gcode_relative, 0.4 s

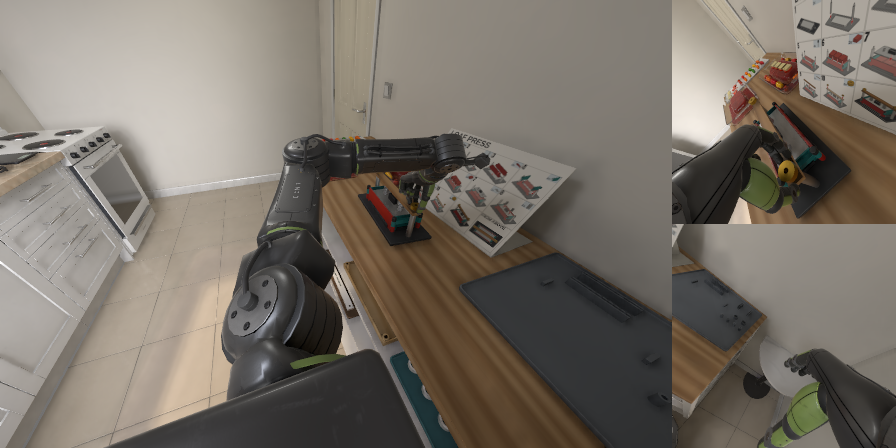R 280 -286 365, 0 0 -100, 100 0 0, 96, tips 15 -12 123, 21 106 124, 4 106 125, -12 107 122, -28 104 102. L 464 544 135, 1 0 -100, -25 -97 -1, 36, tips 15 -21 125, 24 -72 126, 6 -72 126, -10 -40 66, -21 -39 59. Base. Head 71 37. Camera 49 83 497, 26 75 -61, 94 -33 0

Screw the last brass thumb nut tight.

T1 G91 G1 X0.8 Y-0.4 Z-0.3
T2 G91 G1 X-0.6 Y-1.0 Z0.2 A0.3 B-0.5 C46.6 S30.6
T2 M100 (thumb) 0.3 -4.5 0.0
T2 M100 (index) 0.0 4.8 0.0
T2 M100 (middle) 0.0 3.7 -0.1
